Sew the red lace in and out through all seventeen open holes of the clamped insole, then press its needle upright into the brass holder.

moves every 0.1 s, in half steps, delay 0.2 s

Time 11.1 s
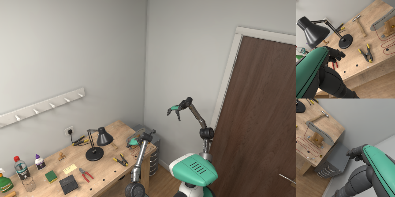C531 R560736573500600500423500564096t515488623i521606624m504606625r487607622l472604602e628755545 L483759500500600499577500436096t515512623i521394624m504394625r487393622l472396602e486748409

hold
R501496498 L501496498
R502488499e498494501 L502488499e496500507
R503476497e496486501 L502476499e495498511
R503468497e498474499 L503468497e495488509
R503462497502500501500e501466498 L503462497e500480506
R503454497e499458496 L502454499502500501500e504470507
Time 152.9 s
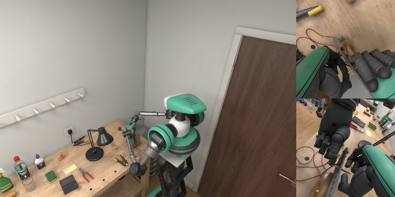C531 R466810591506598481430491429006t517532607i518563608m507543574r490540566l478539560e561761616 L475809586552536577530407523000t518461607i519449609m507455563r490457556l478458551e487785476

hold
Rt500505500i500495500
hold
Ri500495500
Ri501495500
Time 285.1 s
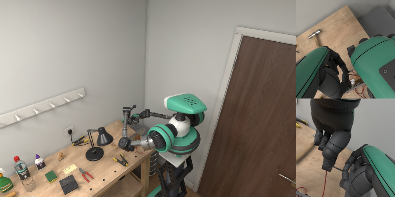C531 R470785609475597500430482569000t518538606i520551608m507545562r490543556l478542550e577773615 L465786601543589484562458434000t517461606i519449608m507456564r490459557l479460552e463758511

Rt500497500i499503500
Rt500494500i499507500m500499502r500499501l500499501
Rt500490501i498513500m500499505r500500503l501497503
Rt499485500i498516500m500499506r500498506l500499504
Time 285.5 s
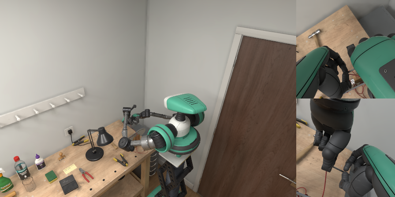C531 R470785609475597500430482569001t518534606i519555608m507545563r490543556l478542551e577773615 L465786601543589484562458434000t517461606i519449608m507455563r490458556l478459551e463758511

Rt498484503i498518500m500500506r500499503l500499503
Rt497485509i497517506m500500506r500497504l501499505
Rt498486515i498517514m500500505r500498504l501499504
Rt501486514i499511515l501500504
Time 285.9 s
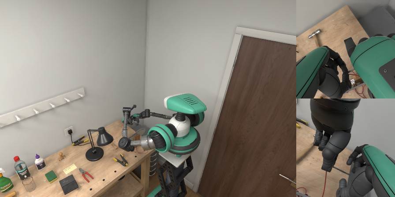C531 R470785609475597500430482569026t516518608i516574608m507544570r490541561l478540555e577773615 L465786601543589484562458434000t517461606i519449608m507455563r490458556l478459551e463758511

Rt503492508r500500502
Rt501497503i500503504r500501501
Ri500502501r500501501
hold
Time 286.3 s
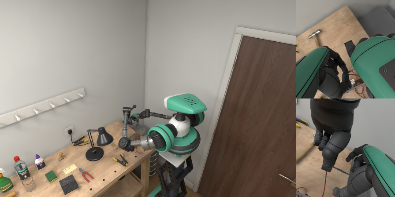C531 R470785609475597500430482569049t517503624i515589625m507544574r490540565l479539559e577773615 L465786601543589484562458434000t517461606i519449608m507455563r490458556l478459551e463758511

Rt499500500
R501498502
R511496507
R519492513 L500498500501500498500
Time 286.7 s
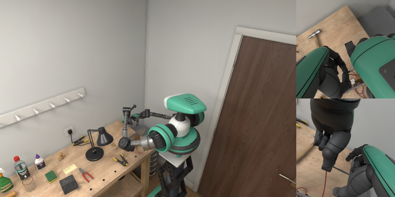C531 R470785609475597500430482569049t515503625i515590625m507544574r490540566l479539559e577773615 L465786601543589484562458434000t517461606i519449608m507455563r490458556l478459551e463758511

R530488520496502499500e524492517 L498488501503498497500
R535486524492506500500 L495476505507496496500
R536488520485512500500 L494460509512492493500
R532492511479516501500 L492448512517488490500
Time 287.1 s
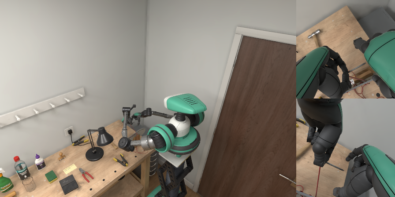C531 R475783613475597498431483570049t515503625i515590625m507544574r490540566l479539559e581772617 L464785601544588485562458434000t517461606i519449608m507455563r490458556l478459551e463758511

R527494501473520501500 L491438516520486487500
R522496496468522502500 L493432519521486485500
R519498493466522501500 L496428522521486485500
R520498495466522501500 L500426523521486485500e497488505
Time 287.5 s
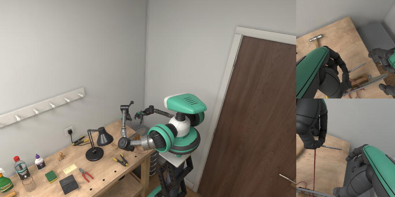C531 R481782614473595486440495580049t515503625i515590625m507544574r490540566l479539559e585773617 L463774605551586500565461434000t517461606i519449608m507455563r490458556l478459551e462757510

R522498494466522501500 L501426525521486483500e496488507
R521500491466522501500 L502424523521486483500
R519502491468522502500 L504424522521486483500
R519502491468522502500 L504420522521486485500
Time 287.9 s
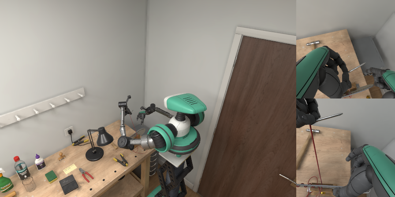C531 R485781612468589468454515587049t515503625i515590625m507544574r490540566l479539559e587776614 L463758611560578518567463435000t517461606i519449608m507455563r490458556l478459551e462755512

R518504488466522501500 L502420521521488485500
R518506486466522501500 L503420519521488485500
R516506486466522501500 L504418518521488485500
R516508486466522501500 L506416516521490485500
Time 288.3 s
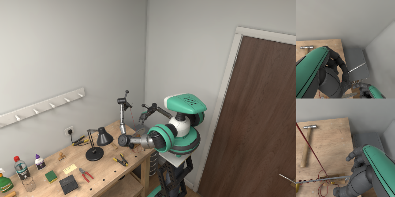C531 R488781609461579453467535588049t515503625i515590625m507544574r490540566l479539559e588780610 L464741616566567535569465436000t517461606i519449608m507455563r490458556l478459551e462752515

R516508486466522501500 L506416516520492487500
R519508484467522499500 L503416513520490489500
R519508484469522500500 L503414513520490489500
R517508484468522502500 L503414511519490491500
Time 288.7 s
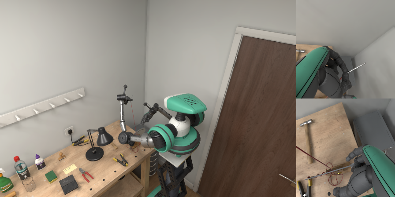C531 R492783605450565442482558580049t515503625i515590625m507544574r490540566l479539559e591786602 L465721620569553550570468437000t517461606i519449608m507455563r490458556l478459551e462748520

R516508486466524501500 L502414509519490491500
R512510487467524499500 L502414507519490493500
R509514490467522499500e510512470 L499414504519490493500
R503516490467522499500e517506482 L494414500519490493500
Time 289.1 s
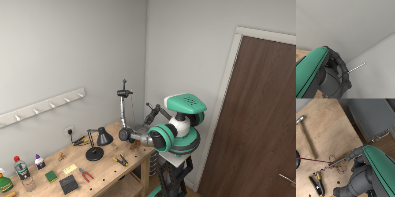C531 R495784602440550438494575566049t515503625i515590625m507544574r490540566l479539559e593789595 L465703623568541561573472438000t517461606i519449608m507455563r490458556l478459551e463743524

R500520494469524500500e521504491 L489414495518490495500t503485491i504516488r500499499
R495522497469524500500e516506486 L488416491516490494500
R495524497467524499500e517506490 L487418488516490494500
R493522496466524501500e516504488 L487414486518490495500
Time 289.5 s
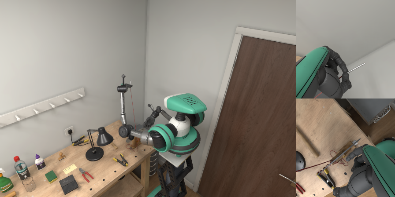C531 R495787601431537438503587549049t515503625i515590625m507544574r490540566l479539559e596790592 L464687623565531569576476439000t517462606i519449608m507455563r490457556l478459551e462738526

R495524497468524502500 L488414484518490496500
R493522496469522500500e512506478 L490414483516490496500
R493522494471520500500e515502490 L492414483516492496500
R491522495475518500500e513502489 L492416485516492496500
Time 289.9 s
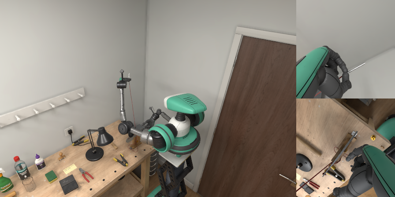C531 R493792600419521445510597524049t515503625i515590625m507544574r490540566l479539559e600792587 L461667620561519577580481443000t517462606i519449608m507455563r490457556l478459551e462729528

R486526498484514500500e501504488 L493416486516490496500
R478524498489508501500e496500501 L494416484516488494500e494454492
R469522494e493496517 L492416483518488495500e490452483
R463516490e483496516 L490414483518488496500e497452489
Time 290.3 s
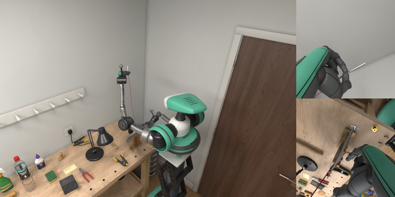C531 R489797600414514451511599509049t515503625i515590625m507544574r490540566l479539559e601792586 L459649617556508583583484446000t517462606i519449608m507455563r490457556l478459551e462719529

R463510482e478498506 L491416481516490494500e504454499
R465506476e481498507 L491416481516490494500
R470502471e488494515 L489418480517488492500
R475500468e489496509 L487418478517488492500
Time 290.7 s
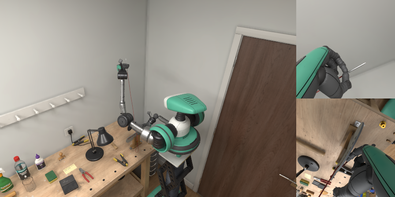C531 R483799597414513451511599508049t515503625i515590625m507544574r490540566l479539559e598792588 L457633614550498587586487450000t517462606i519449608m507455563r490457556l478459551e461712527

R486498467 L484420475515486490500
R494498467 L485418473517486490500e505448481
R504498470 L488418474517486490500e508446479
R508496477 L490418475517486492500
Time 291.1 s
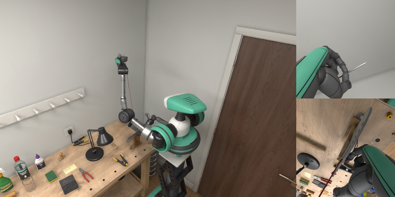C531 R478799590414514451511599509049t515503625i515590625m507544574r490540566l479539559e595791589 L453614609541483590589487457000t517462606i519449608m507455563r490457556l478459551e464699526

R508496488 L498418477518486495500
R505500495 L502420478519486497500
R504504501 L500424477519484497500
R505508503 L499430475518486496500
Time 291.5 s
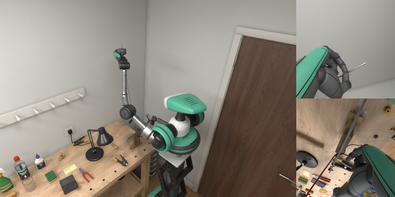C531 R479799587414514451511599509049t515503625i515590625m507544574r490540566l479539559e597792587 L451596604531470590593488464000t517462606i519449608m507455563r490457556l478459551e468689525

R511514511 L497438474517488498500
R523520521 L497446474515488498500
R537520533 L498458479513490499500
R545512539 L502470486510494501500
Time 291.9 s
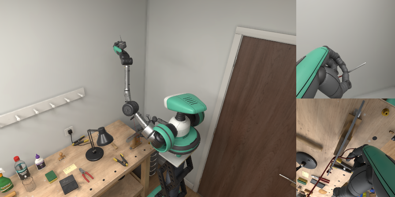C531 R482802589414514451511599509049t515503625i515590625m507544574r490540566l479539559e600792587 L450583598522460589595491472000t517462606i519449608m507455563r490457556l478459551e473681524

R547496533502494499500 L502482494506496500500
R540478519505486495500 L501492498
R527456499508478494500
R515442481510474492500
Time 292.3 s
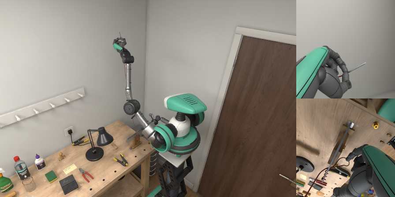C531 R490802595415515449511599510049t515503625i515590625m507544574r490540566l479539559e606791589 L451578596519455587596492474000t517462606i519449608m507455563r490457556l478459551e474679523

R507438473510472492500
R505446474510476494500
R503462482505482497500
R501478490502490499500
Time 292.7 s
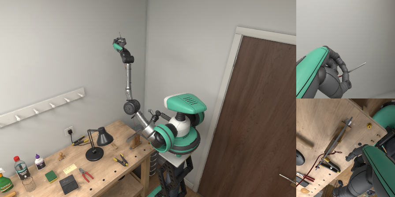C531 R494792591427523436514597519049t515503625i515590625m507544574r490540566l479539559e603789597 L450578596519455587596491475000t517462606i519449608m507455563r490457556l478459551e474679523

R499490496 L502498501
R501498498500498500500
hold
hold
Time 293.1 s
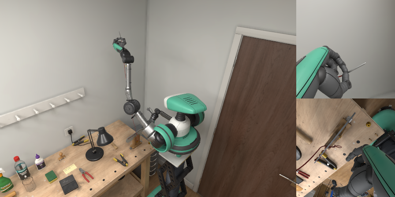C531 R494788589431525432513597522049t515503625i515590625m507544574r490540566l479539559e600787600 L450578596519455587596491475000t517462606i519449608m507455563r490457556l478459551e474679523

hold
hold
hold
hold
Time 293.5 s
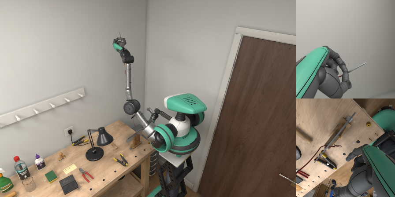C531 R494788589431525432513597522049t515503625i515590625m507544574r490540566l479539559e600787600 L450578596519455587596491474000t517462606i519449608m507455563r490457556l478459551e474679523

hold
Lt503485492i504516487
hold
Rt500501499i501495494 L499504502
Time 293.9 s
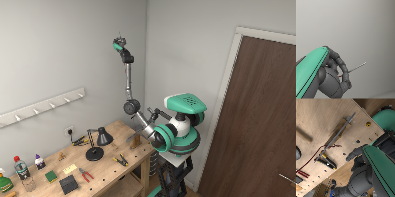C531 R494788589431525432513597522049t515503625i515590625m507544574r490540566l479539559e600787600 L450578596519455587596492474000t517462606i519449608m507455563r490457556l478459551e474679523

Rt500505494i501490485 L500512506496502501500
Rt500511486i501489484 L503526513492506500500
Rt500510484i501491490 L504546522485510500500
Rt501509488i501490496 L503568528481514501500e473536501
Rt501510494i501491499 L502586532479518502500e463544492
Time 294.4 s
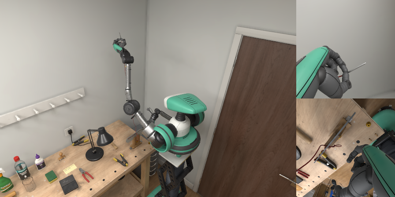C531 R494788589431525432513597522036t516510618i516579611m507544574r490540566l479539559e600787600 L451581598521458588596491473000t517462606i519449608m507455563r490457556l478459551e473680524

Rt501510498i501489500 L501596534476518506500
Rt501510500i501495500 L504602532479520509500
Rt501507500i501495500 L508600531482520514500
L512600532487522517500
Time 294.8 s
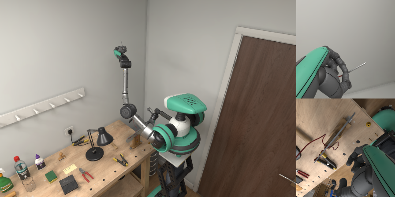C531 R494788589431525432513597522018t517523606i517567608m507544574r490540566l479539559e600787600 L451598604531471591593488464000t517462606i519449608m507455563r490457556l478459551e467689523

Rt499497499i500496499 L516600531492522523500
Rt500496500i500499500 L517602529495522526500
Rt500502500 L514602526497522528500e480578490
Ri500501500 L512602524496524530500e486574490
